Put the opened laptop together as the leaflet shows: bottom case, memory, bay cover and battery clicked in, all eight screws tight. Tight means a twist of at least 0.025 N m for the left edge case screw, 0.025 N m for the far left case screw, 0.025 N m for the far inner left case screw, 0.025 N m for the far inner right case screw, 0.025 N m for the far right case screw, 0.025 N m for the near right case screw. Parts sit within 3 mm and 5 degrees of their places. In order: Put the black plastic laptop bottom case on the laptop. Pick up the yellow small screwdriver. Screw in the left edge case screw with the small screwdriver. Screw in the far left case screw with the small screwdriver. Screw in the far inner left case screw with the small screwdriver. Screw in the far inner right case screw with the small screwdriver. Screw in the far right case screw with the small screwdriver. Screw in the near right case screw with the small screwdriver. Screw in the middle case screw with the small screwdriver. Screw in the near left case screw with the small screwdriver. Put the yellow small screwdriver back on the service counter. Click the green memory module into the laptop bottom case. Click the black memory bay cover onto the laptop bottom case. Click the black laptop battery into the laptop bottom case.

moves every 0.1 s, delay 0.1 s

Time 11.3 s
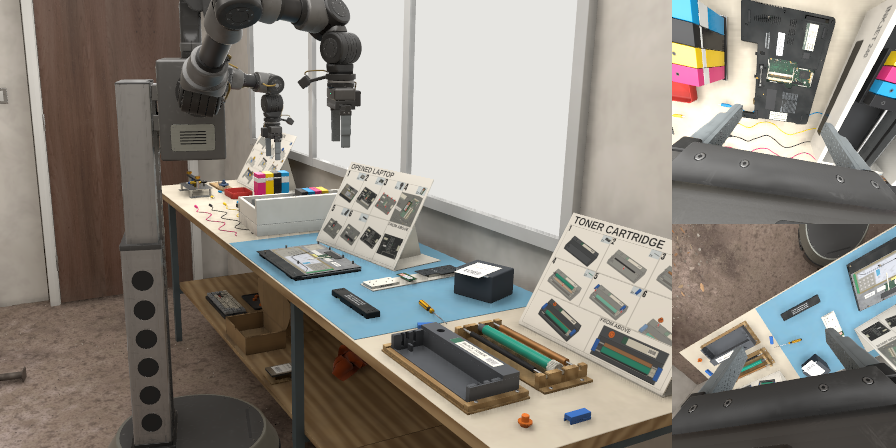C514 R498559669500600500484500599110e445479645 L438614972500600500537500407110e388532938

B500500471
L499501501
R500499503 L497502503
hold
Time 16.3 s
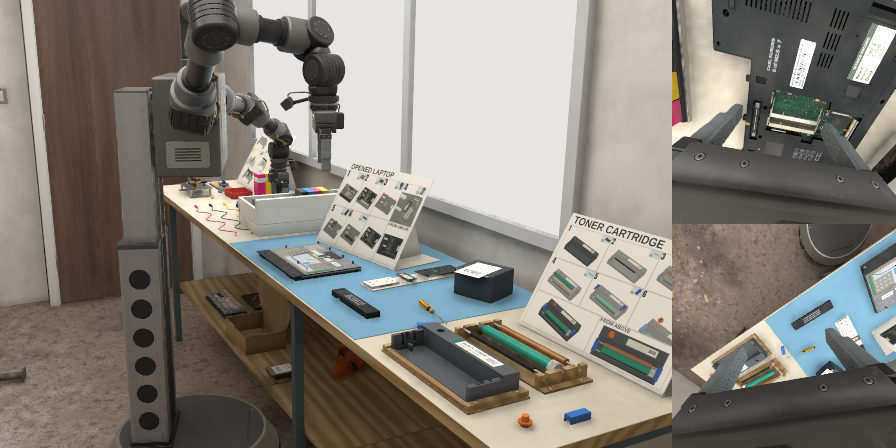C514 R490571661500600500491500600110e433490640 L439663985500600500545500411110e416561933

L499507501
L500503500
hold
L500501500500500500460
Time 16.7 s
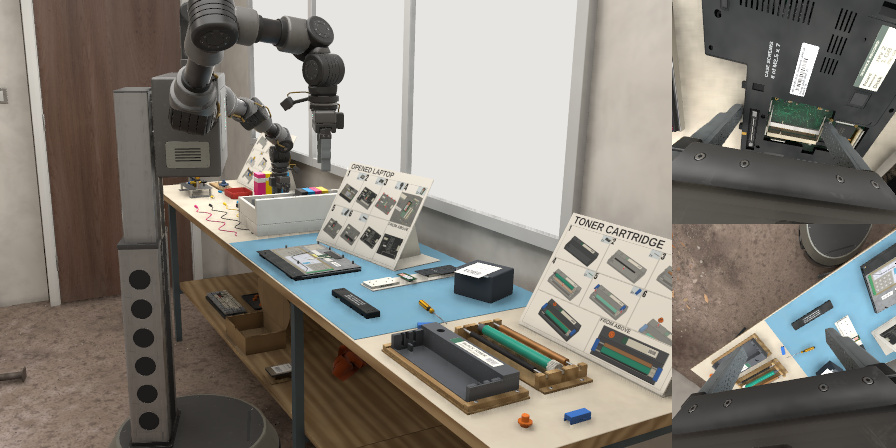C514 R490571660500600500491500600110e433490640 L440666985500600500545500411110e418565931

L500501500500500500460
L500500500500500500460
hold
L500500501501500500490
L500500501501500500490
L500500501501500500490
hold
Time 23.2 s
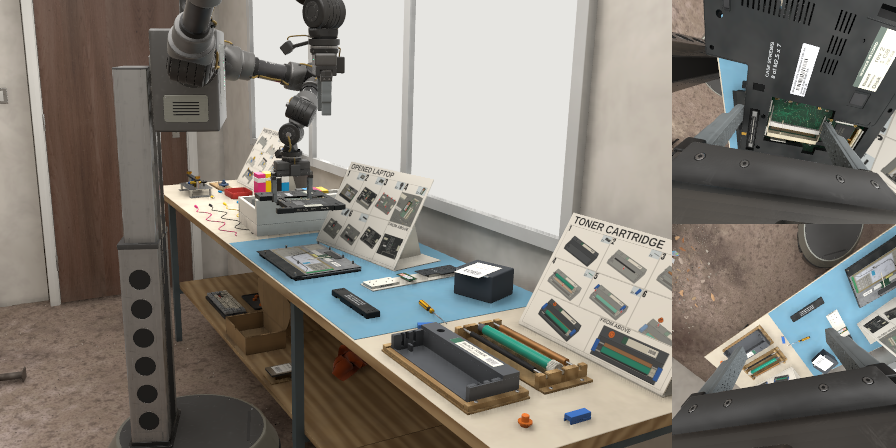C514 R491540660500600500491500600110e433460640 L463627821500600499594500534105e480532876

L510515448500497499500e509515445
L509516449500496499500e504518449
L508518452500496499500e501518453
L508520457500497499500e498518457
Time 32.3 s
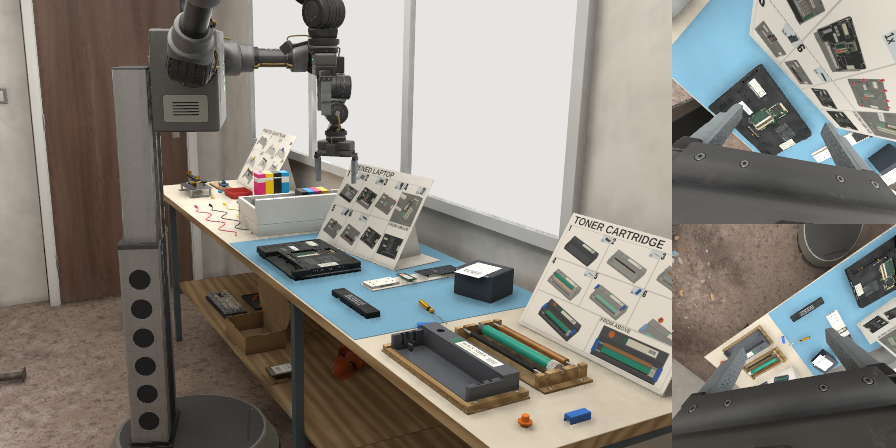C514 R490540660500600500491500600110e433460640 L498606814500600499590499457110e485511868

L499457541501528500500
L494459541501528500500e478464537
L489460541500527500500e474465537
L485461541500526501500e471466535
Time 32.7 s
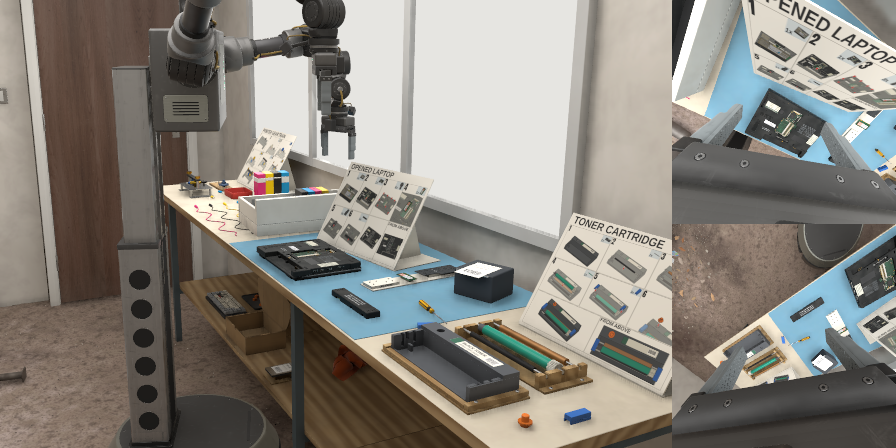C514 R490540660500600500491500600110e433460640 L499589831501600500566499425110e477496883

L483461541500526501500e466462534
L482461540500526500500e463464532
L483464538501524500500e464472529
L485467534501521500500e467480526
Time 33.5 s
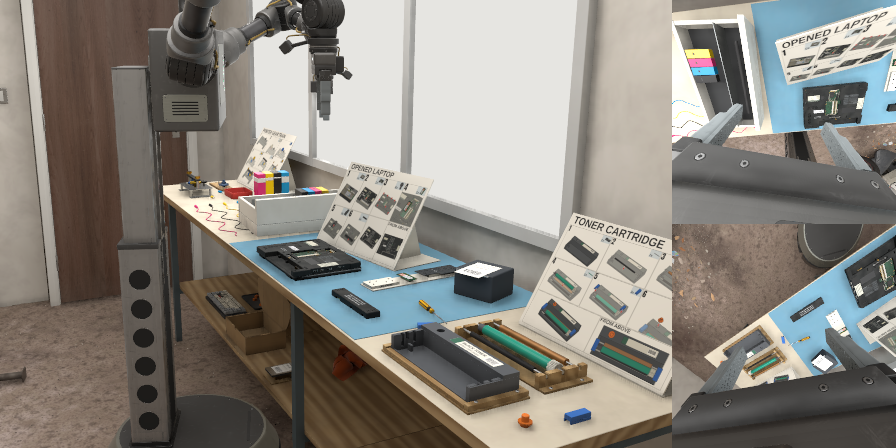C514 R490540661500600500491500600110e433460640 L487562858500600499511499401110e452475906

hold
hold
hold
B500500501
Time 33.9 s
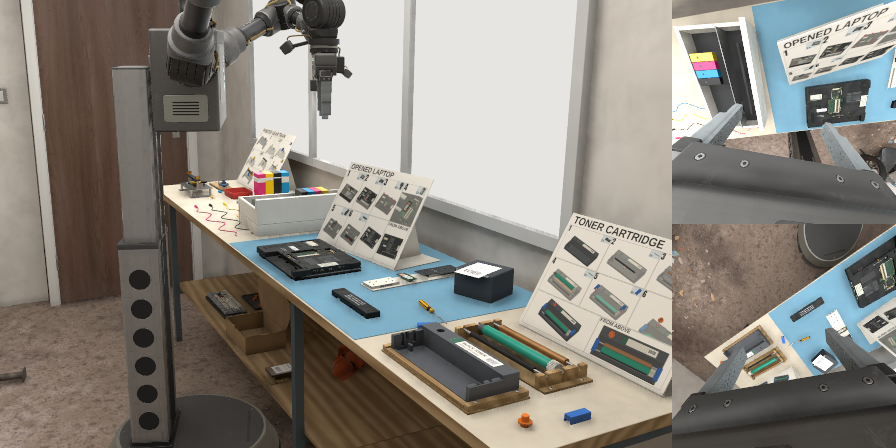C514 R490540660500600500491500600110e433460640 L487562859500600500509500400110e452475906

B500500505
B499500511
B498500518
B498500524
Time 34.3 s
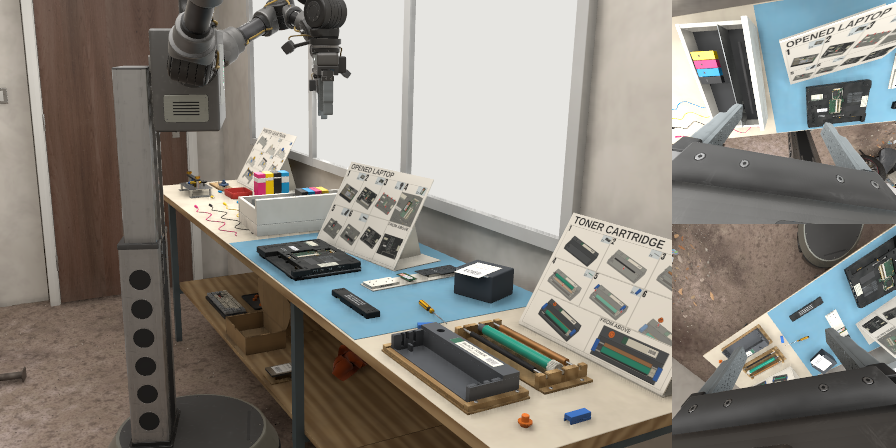C514 R492540662500600500489500599110e435460640 L486562860500600500511500401110e450475907

R500499502 B497500528
B497500533
B496500539
B496500545
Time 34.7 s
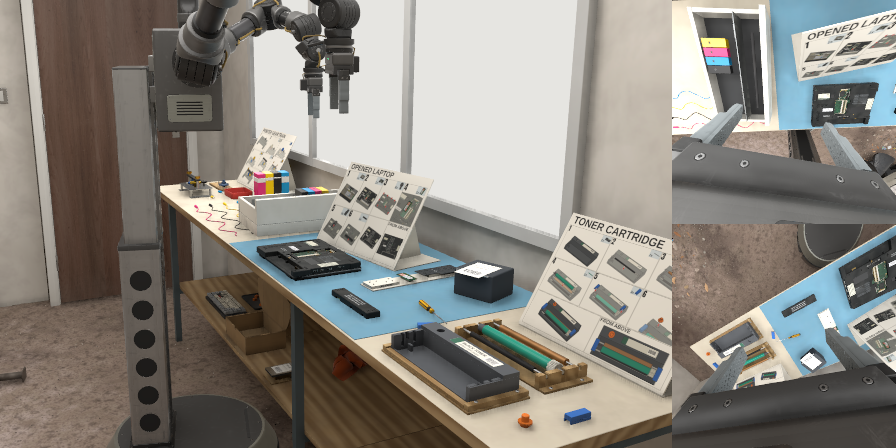C514 R500540672500600500481500598110e445459645 L477562869500600500519500402110e437475912

L499499501 B495500549
B495500554
B495500558
B494500562
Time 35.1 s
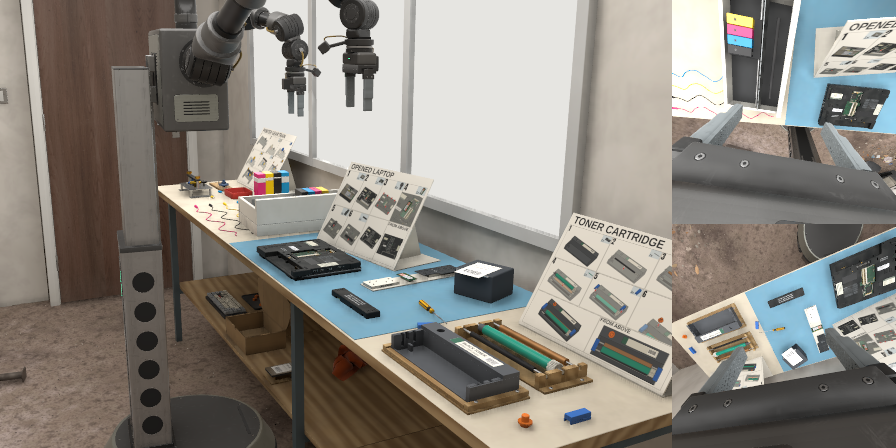C514 R513540690500600500466500594110e462459656 L460561882500600500534500406110e414475919

R500500501 B493500566
L499500500 B493500571
B493500574
B493499576
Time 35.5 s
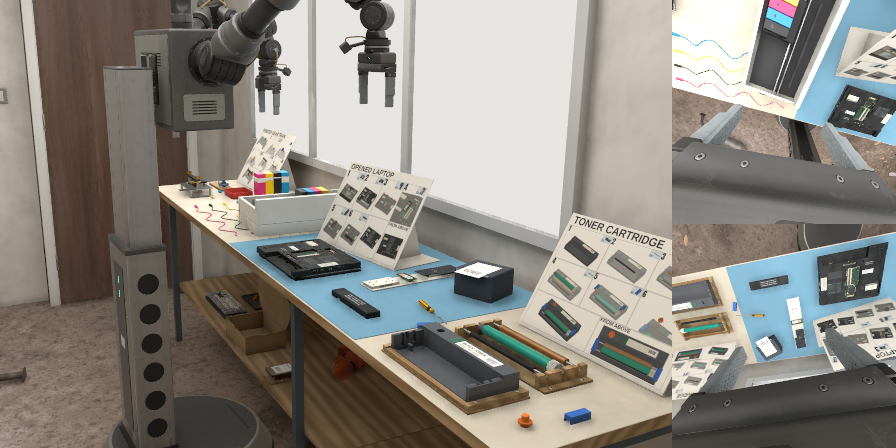C514 R524540718500600500448500586110e481459674 L435561895500600500552500414110e382475922

R499499501 B493499578
B493499580
B492499582
B492499582
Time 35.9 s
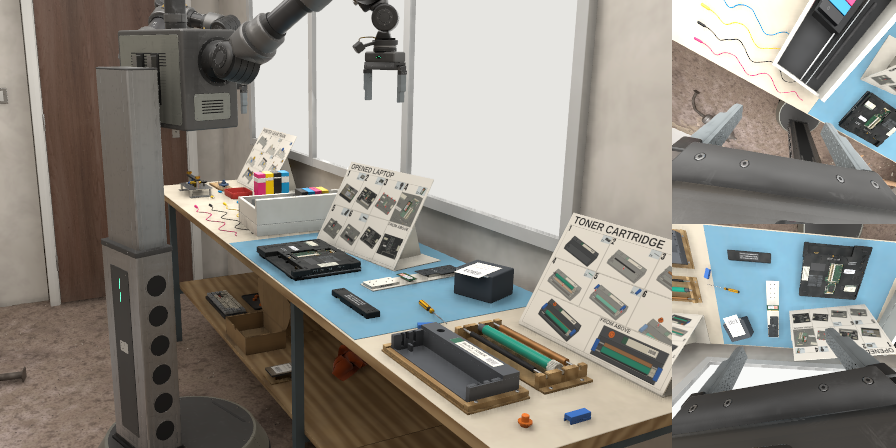C514 R531540753500600500429500571110e500459700 L401562903500600500571500429110e344475917

B492499585
B492499586
B492499584
R500500500 B492499585
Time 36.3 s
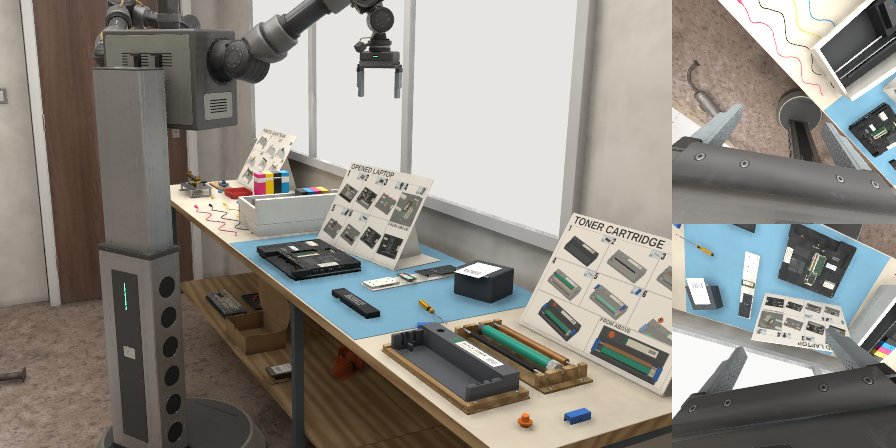C514 R528540791500600500414500550110e512459732 L365562903500600500586500449110e306475902

B492499583
B492499584
B492499581
B493499578
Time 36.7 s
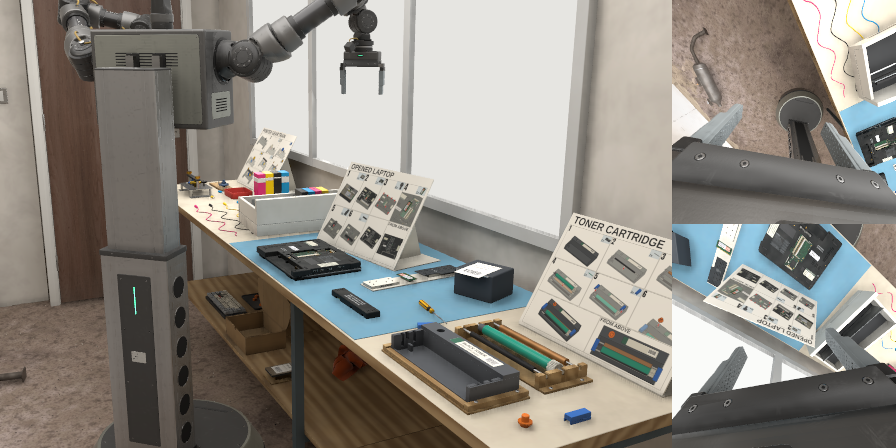C514 R516540827500600500404500526110e515459766 L329562894500600500596500473110e273475877

B493499577
B493499573
B493499571
B494499567
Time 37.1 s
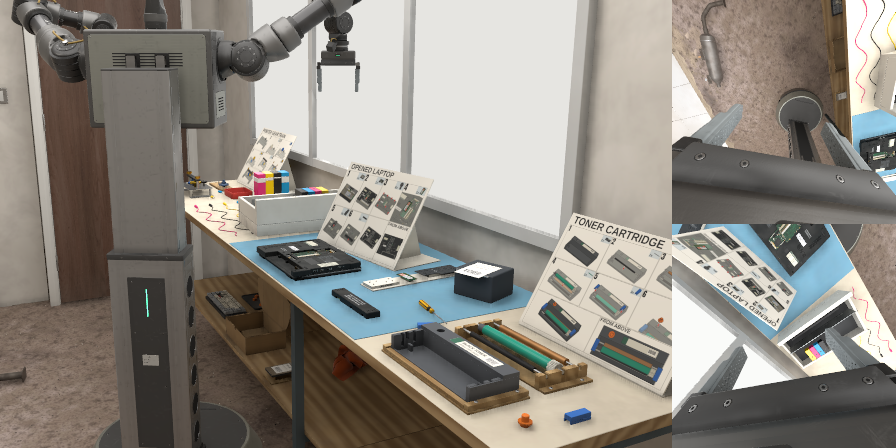C514 R497540857500600500400500503110e511459797 L300562877500600500600500497110e249475848

B494499563
R501500499 B495499559
B495499554
B495499550
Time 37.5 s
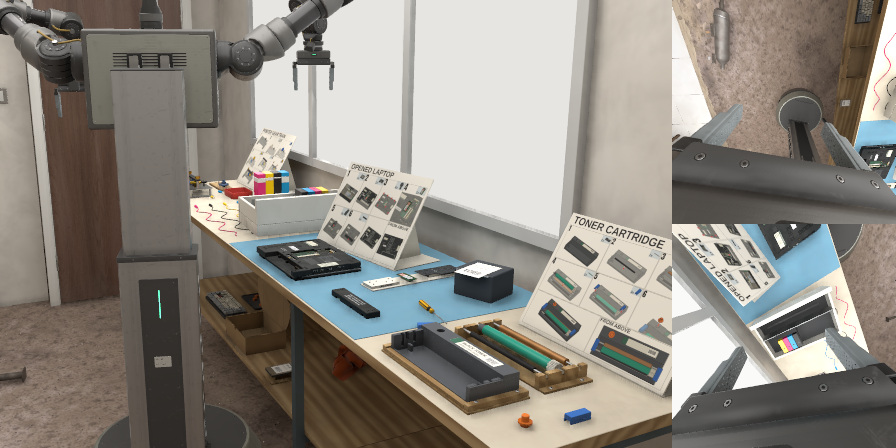C514 R476540877500600500401500483110e501459821 L278562858500600500599500517110e234475820

B496499546
L501500500 B497499541
B497499536
R501500500 B497499531
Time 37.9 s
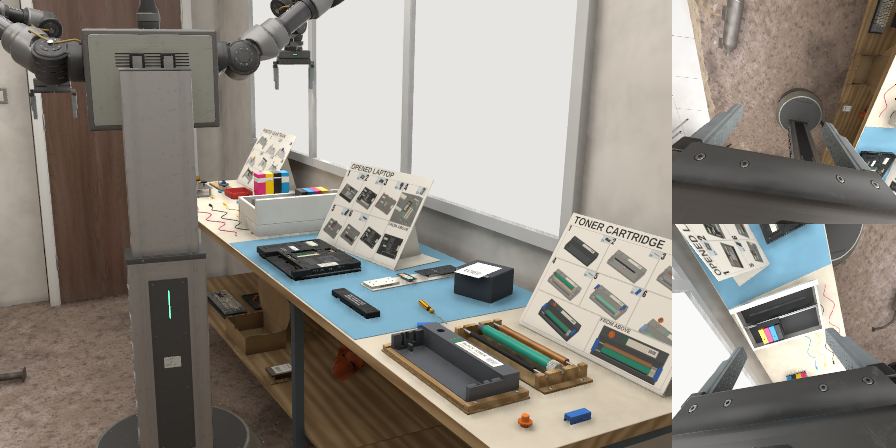C514 R459540889500600500405500469110e492459837 L266562843500600500595500530110e228475798

B498500525
L501499500 B499500519
B499500514
R501500500 L501500501 B499500508
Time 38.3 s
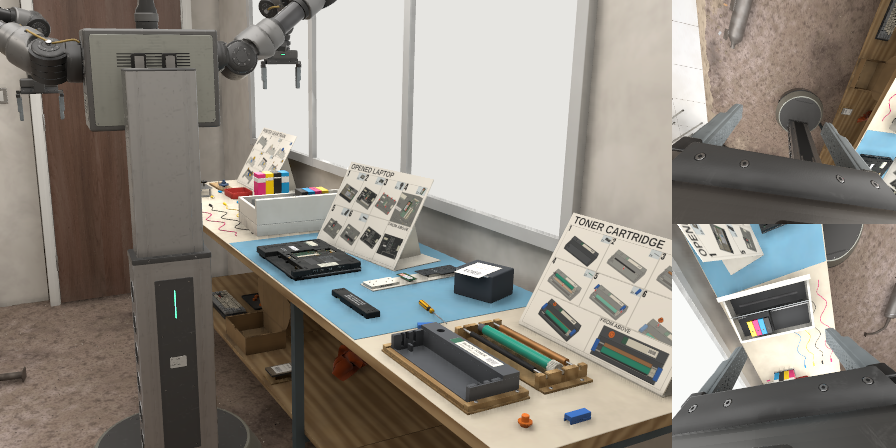C514 R449540895500600500407500462110e486459846 L260562833500600500593500538110e225475786

L501500501 B498500503
B493500500
R501500499 B484500499
B475500498
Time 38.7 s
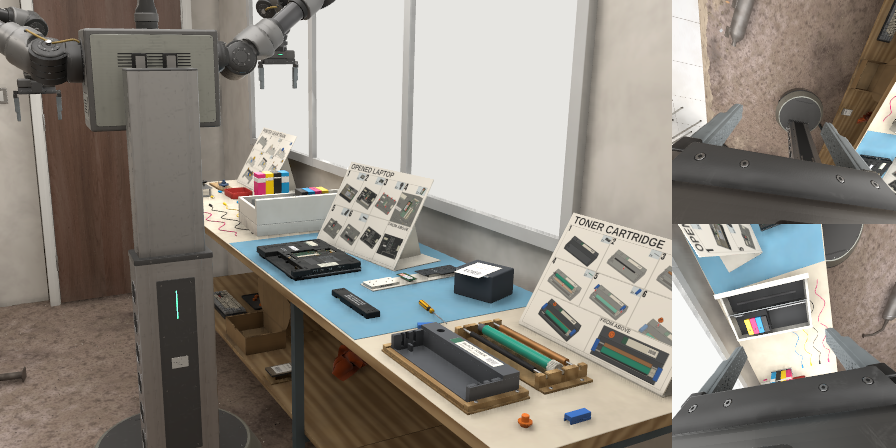C514 R447540895500600500408500460110e485459846 L259562831500600500592500540110e226475782

B466500497
B457500496
B450500496
B445500497
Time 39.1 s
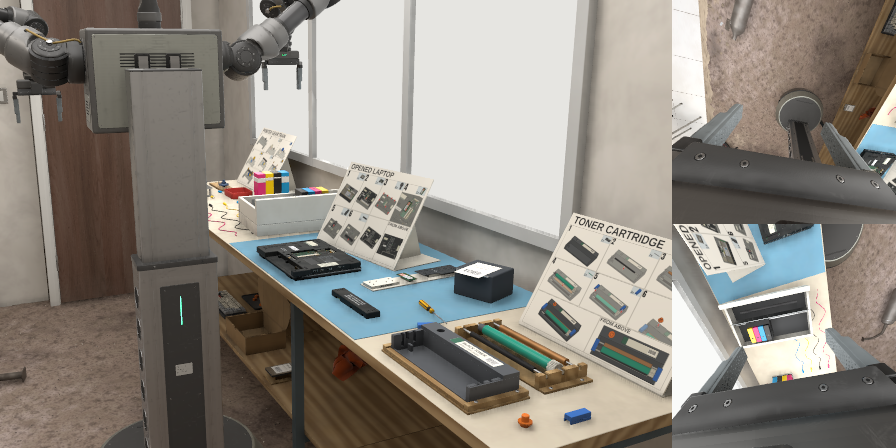C514 R452540882500600500408500460110e491460833 L265562817500600500592500540110e232475768

B439500498
B435500499
B432500499
B433501498
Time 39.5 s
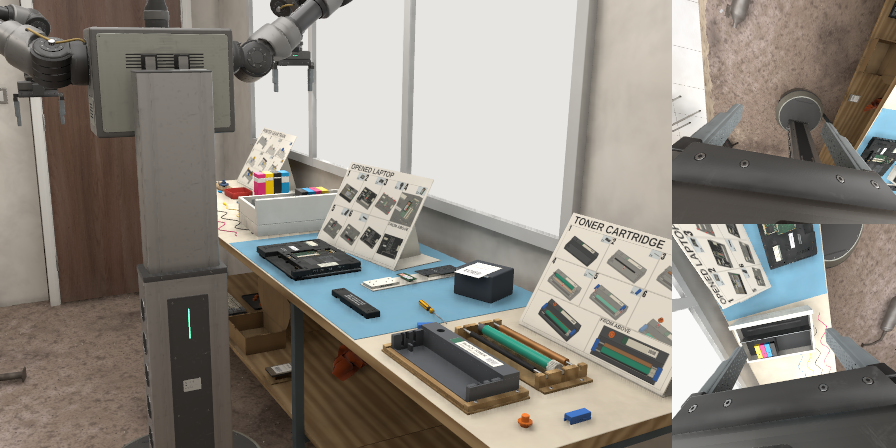C514 R463540858500600500408500460110e501460809 L276562793500600500592500540110e242475744

B432501498
B433500500
B436500502
B442500500
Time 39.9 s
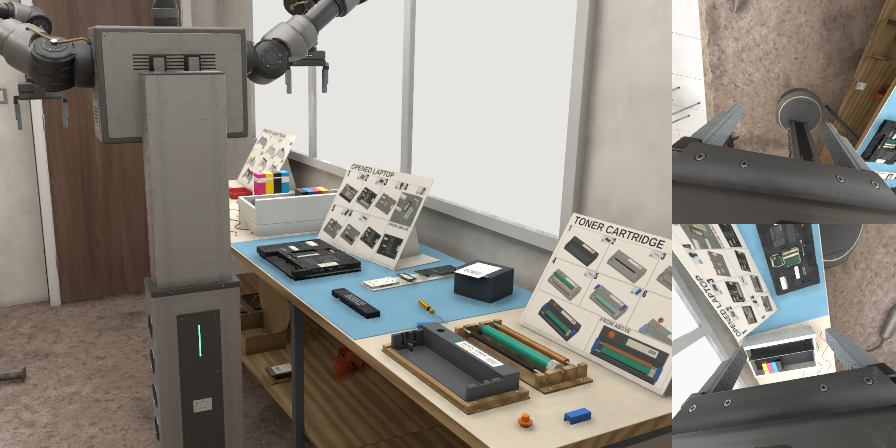C514 R476540829500600500408500460110e513460781 L288561765500600500592500540110e254475717

B447501499
B454501500
B461500502
B470500503
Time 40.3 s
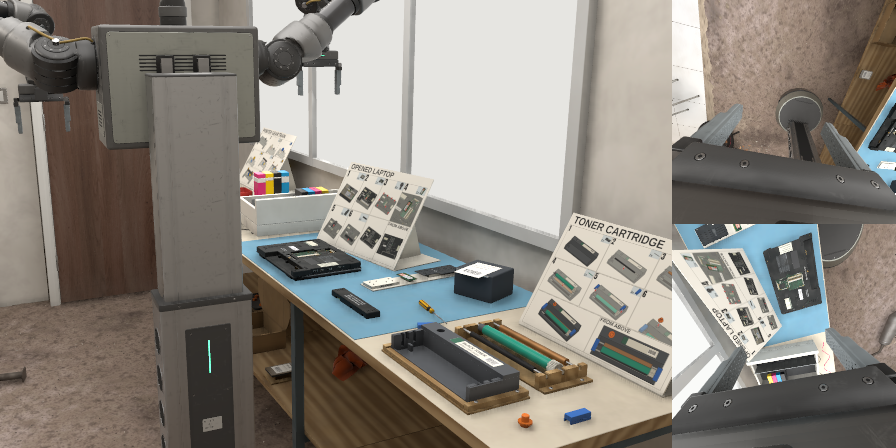C514 R486540807500600500408500461110e523460759 L297561744500600500592500539110e263475696

B479500500
B488500499
B496500499
B500500496
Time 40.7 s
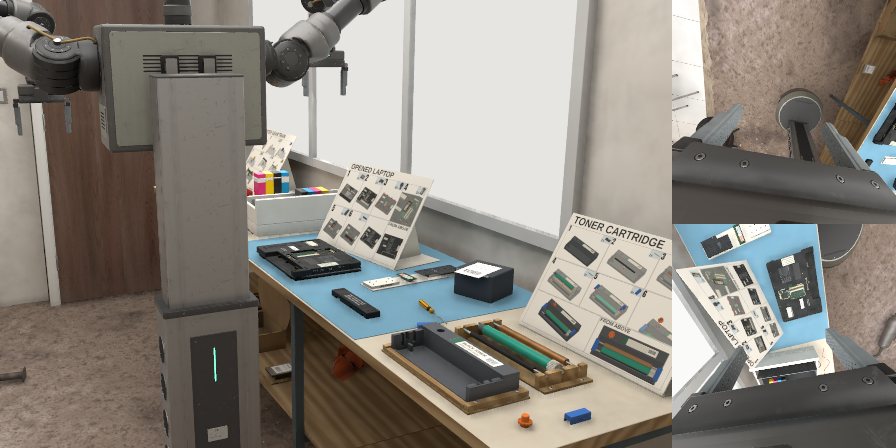C514 R489540798500600500408500461110e527460750 L301561734500600500592500539110e267475687

B501500489
B501500481
B500500473
L502499499 B500500466
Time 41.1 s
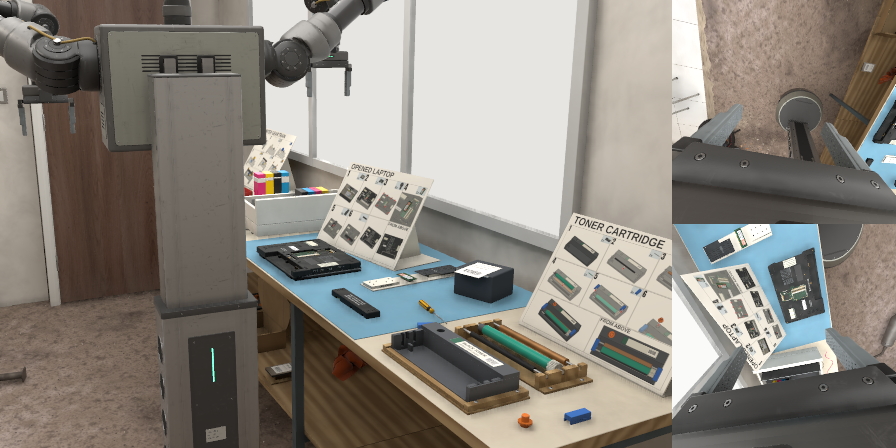C514 R493540796500600500407500464110e529460746 L303562739500600500593500536110e268475692

R502500498 B500500459
B500500454
B500500449
B500500443
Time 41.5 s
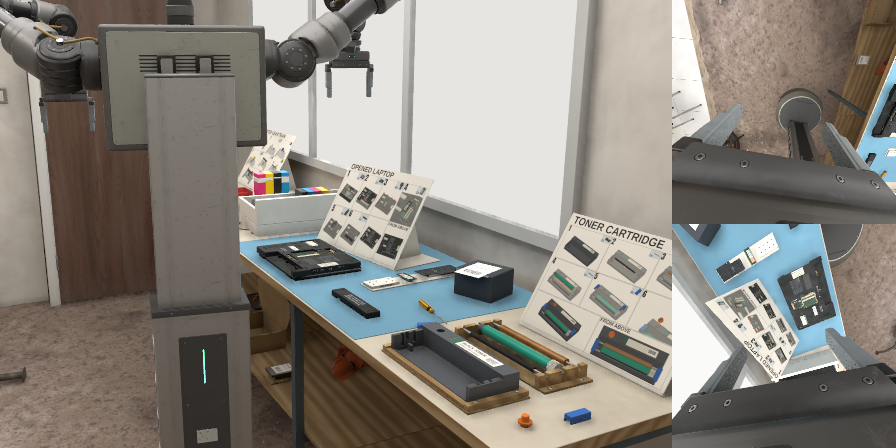C514 R510540785500600500403500475110e539460731 L314562751500600500597500525110e273475709

R501500499 B500500437
L501499499 B500500433
B500500428
B500500425
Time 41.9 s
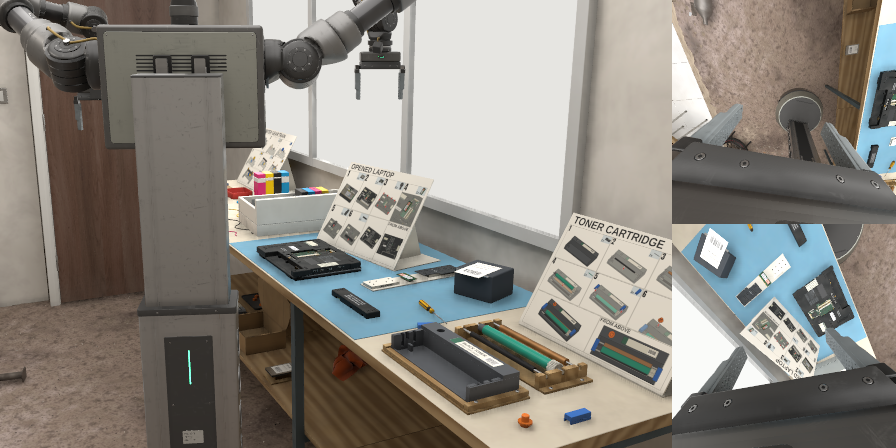C514 R531540765500600500400500494110e551460706 L333562768500600500600500506110e285475734

L501500500 B500500421
B500500419
R500499499 B500500418
B500500418
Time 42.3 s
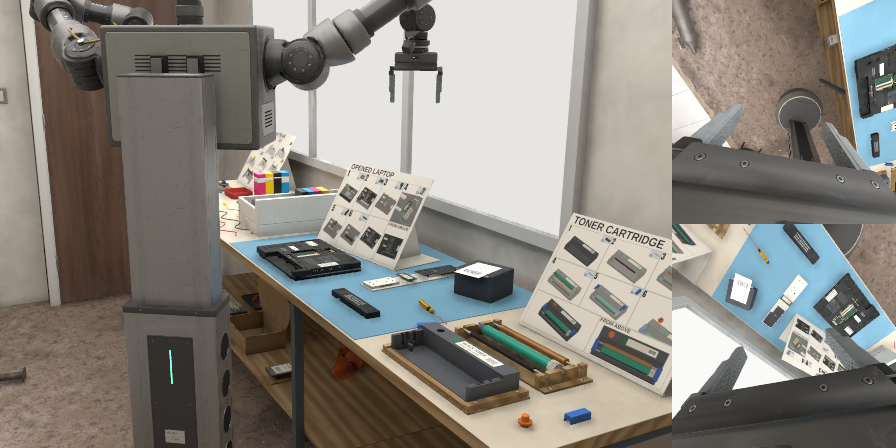C514 R553540734500600500402500518110e558460672 L361562784500600500598500482110e306475763

B499500418
B499500416
B500500418
B500500419
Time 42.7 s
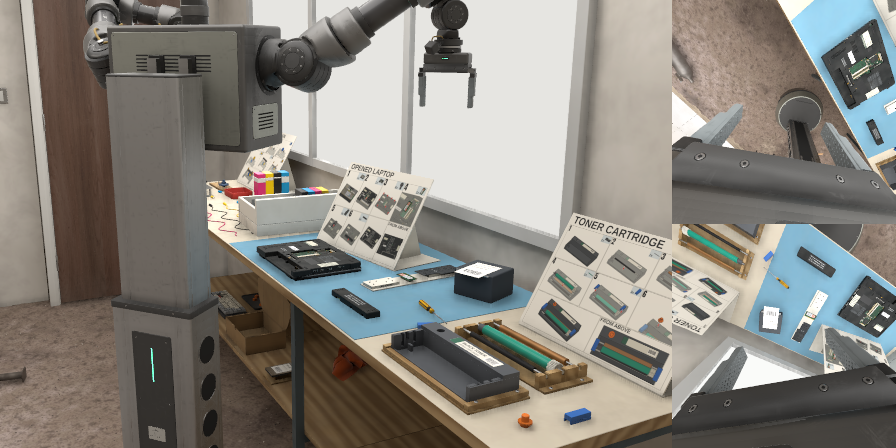C514 R567540695500600500409500542110e556460635 L394562793500600500591500458110e336475786

B500500422
B500500425
B500500426
B500500430
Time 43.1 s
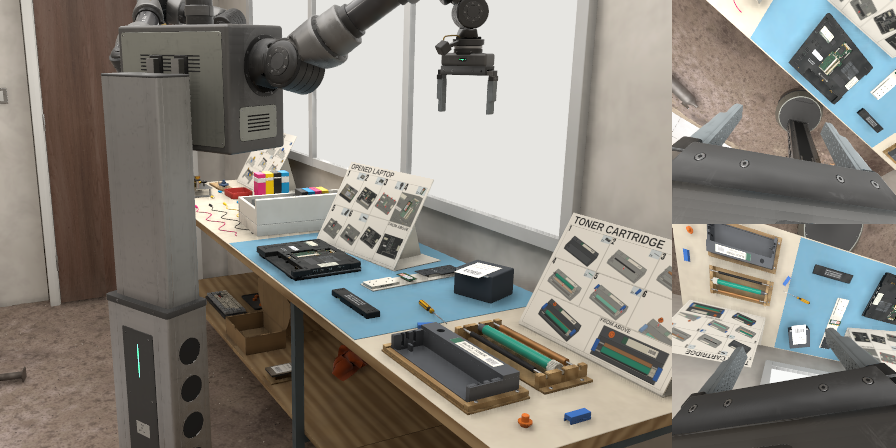C514 R571540657500600500422500562110e546460601 L427562793500600500578500437110e368475801

B500500436
B500500440
R499500501 L499500501 B500500445
B500500451
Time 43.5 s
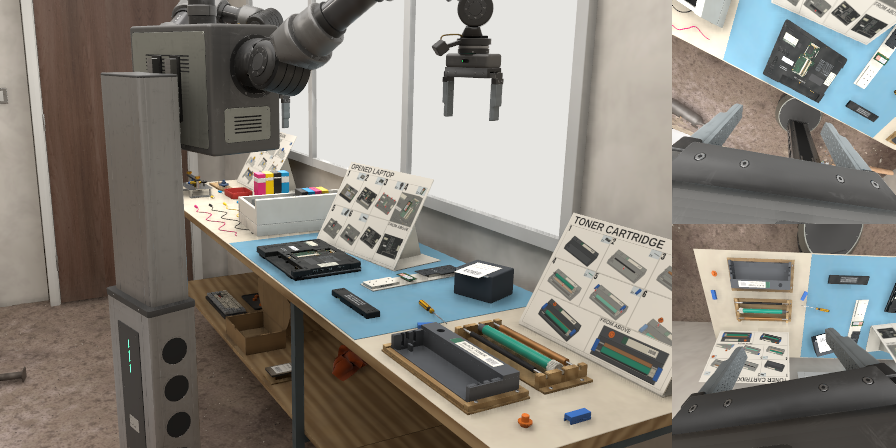C514 R567540625500600500436500577110e531460575 L453562788500600500564500423110e398475807

B500500457
R500499501 B500500463
R500499501 B500500471
L499500501 B500500477
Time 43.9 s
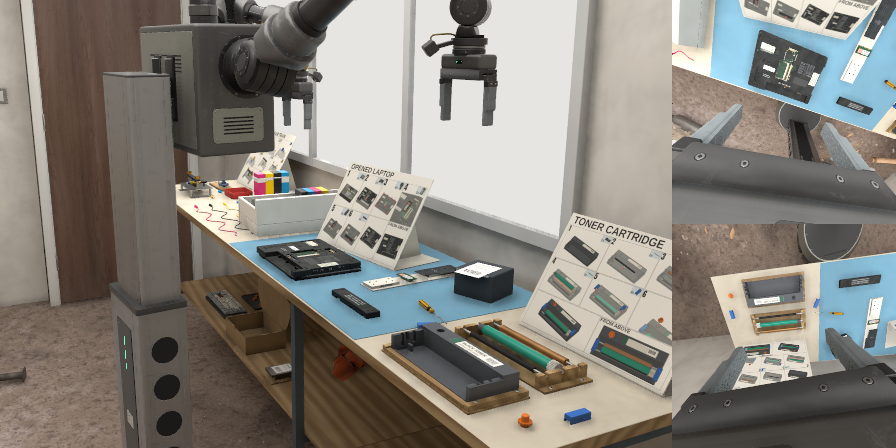C514 R561540605500600500447500585110e518460560 L470562781500600500553500415110e418475808

B500500483
R500500502 L498500501 B500500490
hold
hold
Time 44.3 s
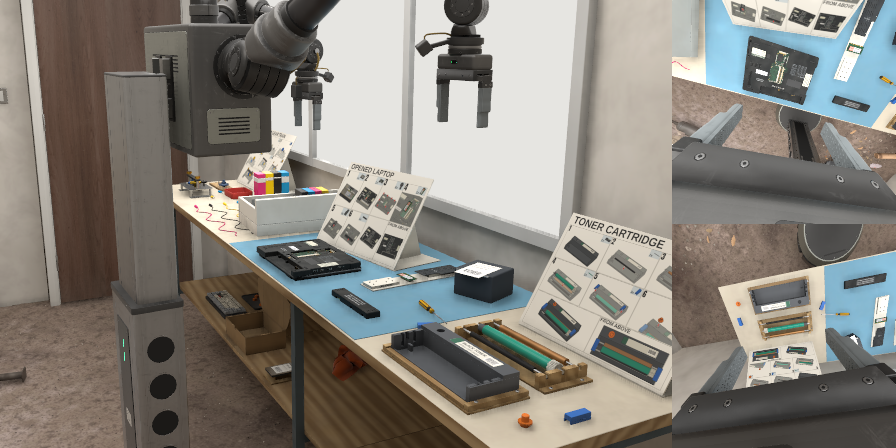C514 R558540597500600500452500588110e513460555 L477562778500600500548500412110e425475807

L500500501
hold
hold
hold
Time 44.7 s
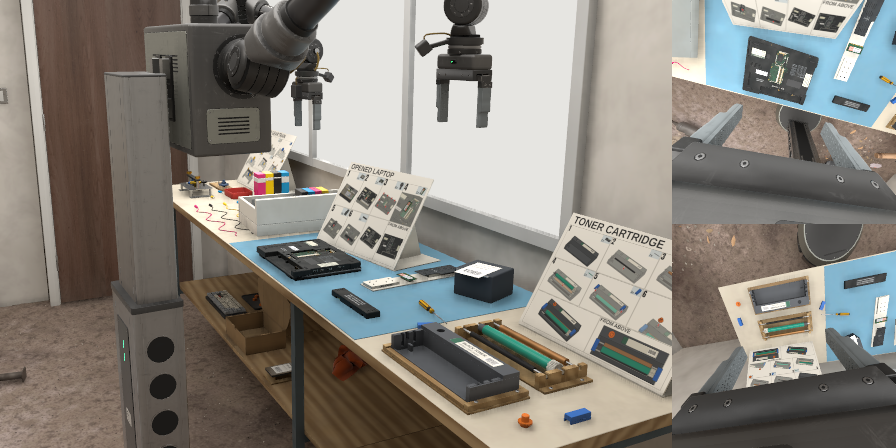C514 R558540597500600500452500588110e513460555 L476562778500600500548500412110e425475807

hold
R500501499
R500504496501501500500
R500507491503502500500
R501511487504503500500e495513484
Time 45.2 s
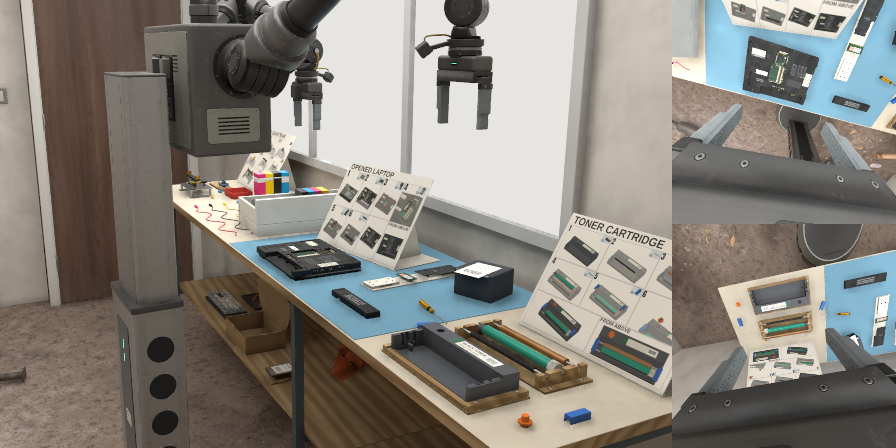C514 R558541596500600501453499588110e513460554 L476562778500600500548500412110e425475807

R501517484505504501500e494517481
R500522483506504501500e494523478
R498527483508505501500e493530474
R497532485508505501500e493535473
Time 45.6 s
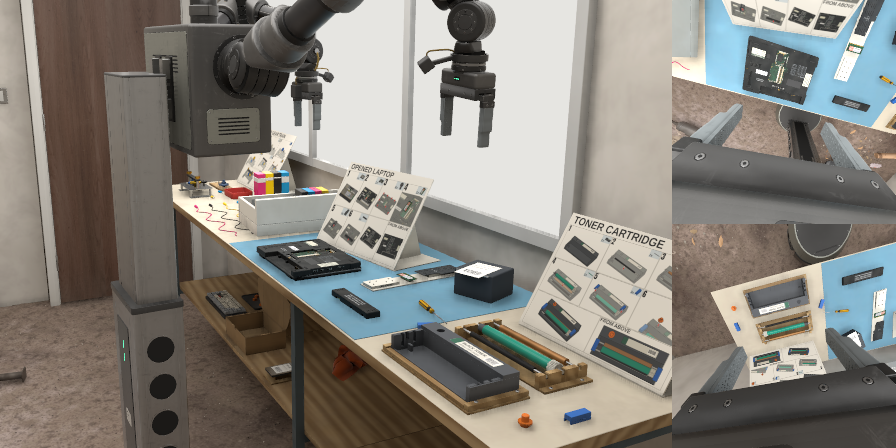C514 R558548590499600509458492590110e511468547 L476562778500600500548500412110e425475807

R496539488509504502500e495541474
R495546493510503503500e496548475
R493551499511502504500e498553479
R492557507512501504500e500560483
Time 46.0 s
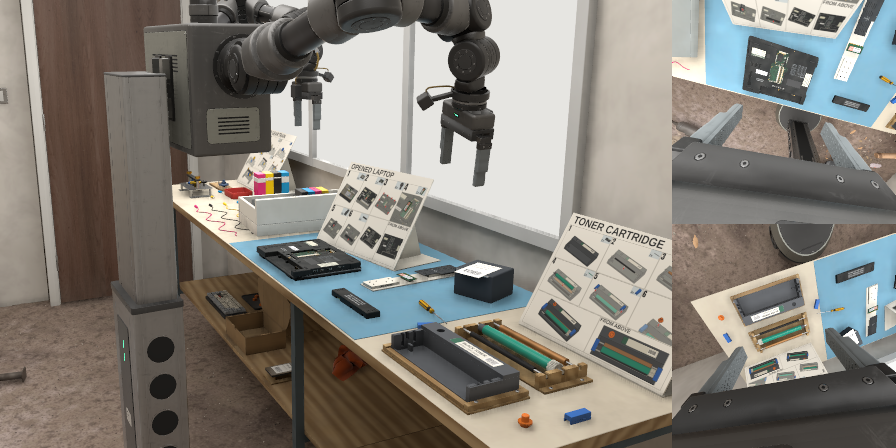C514 R556565586497597523463478590110e509484536 L476561778500600500548500412110e425475807

R492558516512498504500e503561489
R491558526512496504500e508563497
R490557536512493504500e511565505
R491554547511490503500e517561514
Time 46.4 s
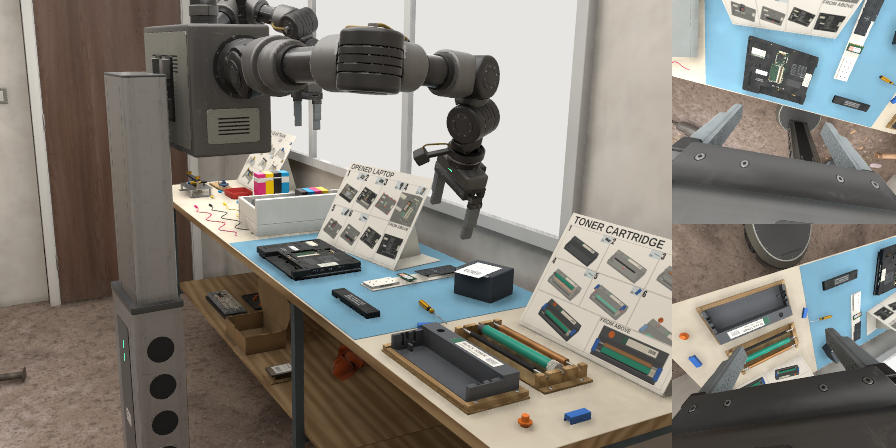C514 R553589593489592539462460584110e510509531 L476561778500600500548500412110e425475807

R489553556510487503500e522557523
R489547565509484501500e530550533
R487542568507482500500e532544540
R486536571505479498500e535537548
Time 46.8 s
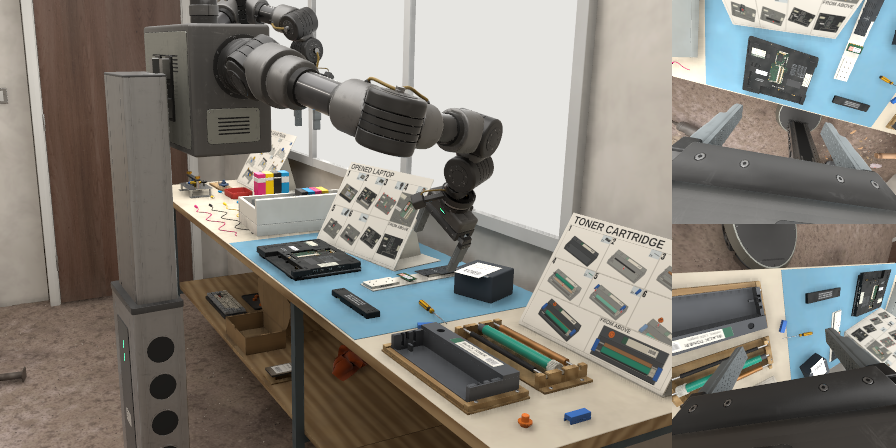C514 R548609616478585548449448568110e519533540 L476561778500600500548500412110e425475807

R486530572504477497500e537530555
R487523569502476495500e537519559
R489518564501475492500e535509561
R491514558499474490500e534500564
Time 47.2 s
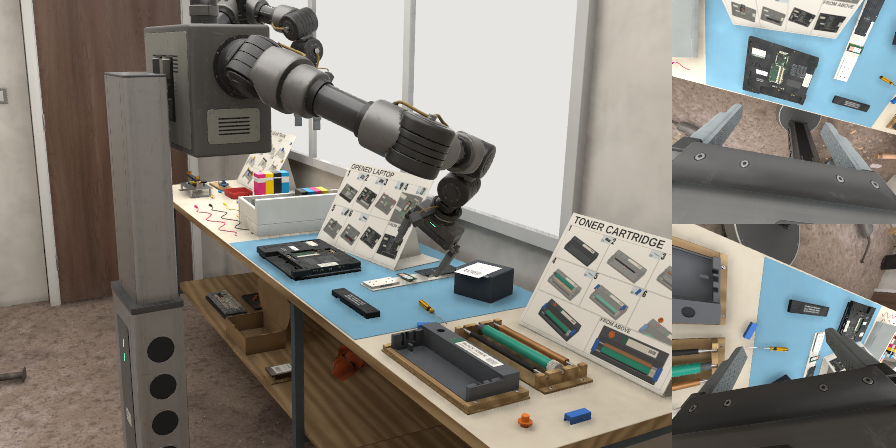C514 R543621645467584543427448545110e534545562 L476562778500600500548500412110e425475807

R495510550497474489500e530492564
R500506543496475487500e527485563
R505503536495476486500e522479559
R509501528494478486500e517476554
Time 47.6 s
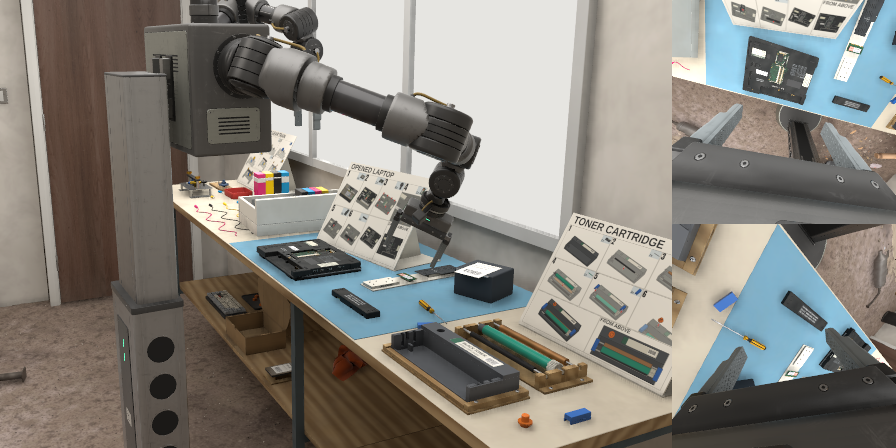C514 R542625665468591527409463516110e546543588 L476562778500600500548500412110e425475807

R513497523494479485500e514473552
R517495518493481485500e510470547
R519493514493483486500e506472541
R520492511494485487500e503475535
